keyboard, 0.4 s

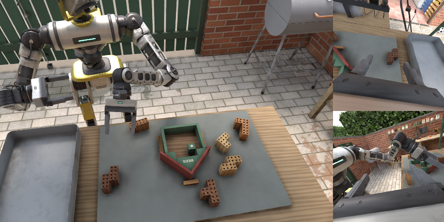R -373 633 642, 93 7 37, 37 2 -93, 110. L -162 709 485, -4 61 -79, -100 -2 3, 83. Base. Camera 916, 1 77 64, 100 -2 0

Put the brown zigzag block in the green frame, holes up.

L> a32 f56 s70 i8 q6
